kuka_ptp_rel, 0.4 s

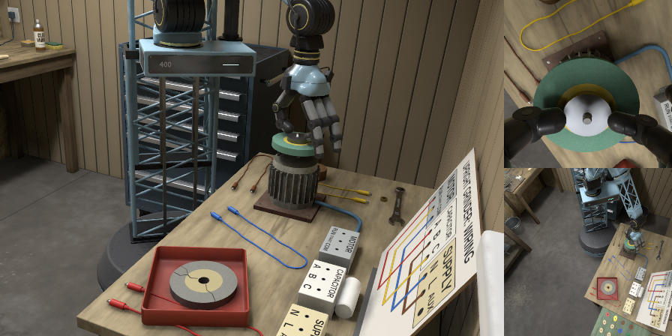R joints -12 32 10 113 -10 35 5, 635 206 186, 3 0 -100, 91 41 3, 43, tips 0 -35 159, 30 95 176, 0 31 161, -30 95 176. Torso joints 564. Base. Camera 1642 -234 575, -87 28 -40, 28 96 7

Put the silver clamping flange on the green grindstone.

PTP_REL {A1 0.01, A2 0.31, A3 -0.08, A4 0.07, A5 -0.08, A6 -0.36, A7 -0.01}
GRIP(46.4)
SET_thumb({thumb_x 0.0, thumb_y -13.8, thumb_z 8.1})
SET_middle({middle_x 0.0, middle_y 20.4, middle_z 8.1})
